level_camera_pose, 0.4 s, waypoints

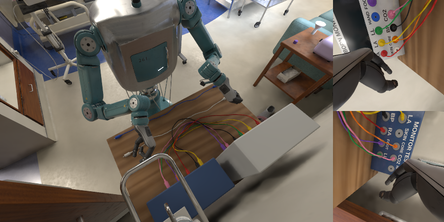R -135 640 156, -50 58 -64, 79 0 -61, 11, tips 15 29 124, 15 65 126, 6 44 74. L 343 644 450, 80 57 16, -20 0 98, 11, tips 15 -29 124, 16 -65 126, 7 -44 75. Base. Camera 1582, -3 86 51, 100 3 0
R466660289450558436579500439011t500500500i500500500m500500500 L586661362580557516480500598011t500500500i500500500m500500500 B500500500

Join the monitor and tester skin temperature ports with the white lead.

R450684304430558458552500414010m500499500 L577685381570557543448500585011i500500499
